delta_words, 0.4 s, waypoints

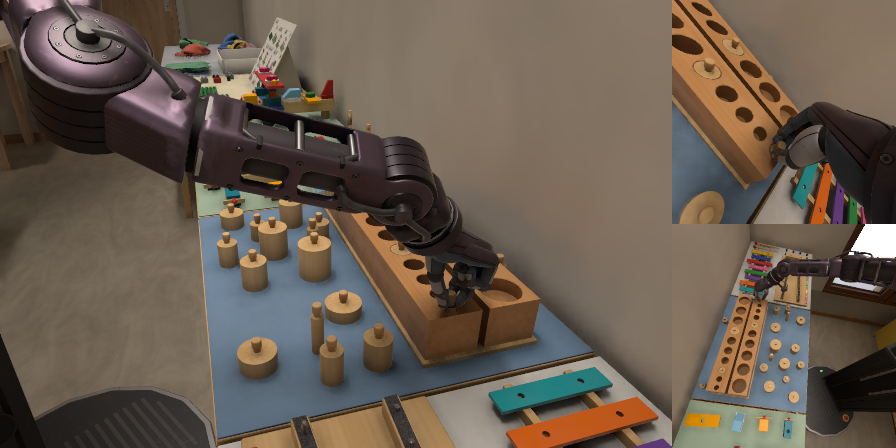R 133 338 477, 2 100 3, 86 -3 51, 5, tips 13 30 105, 20 48 106, 6 48 105, -8 35 49, -18 35 44. Base. Camera 423, 0 45 89, 100 1 0

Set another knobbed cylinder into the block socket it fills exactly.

R down 6 close 5t501508497i499496499m500496498r500499501l501499501 B500500500
